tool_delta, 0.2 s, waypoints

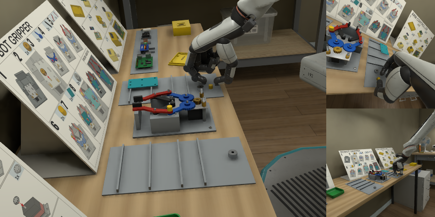R 96 442 885, 0 100 0, -92 0 40, 7, tips 25 46 155, 25 87 156, 9 62 105, -14 57 94, -30 55 84. Camera 1255, -4 50 87, 100 9 0

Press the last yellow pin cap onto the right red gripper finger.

R501500504500500500499t500500500i500499501m500500500r500500500l500500500
